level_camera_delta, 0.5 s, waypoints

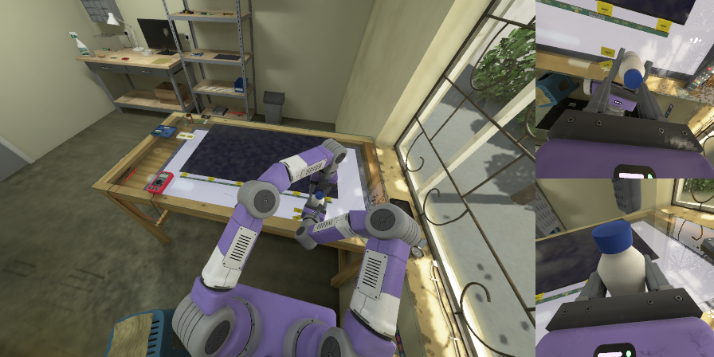R 237 712 475, 40 21 89, 91 0 -41, 60. L 214 615 450, 0 100 -1, 98 0 -19, 47. Camera 808, 0 76 65, 100 0 0

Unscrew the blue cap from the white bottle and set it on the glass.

R491500495501500500494 L505500499501504500500
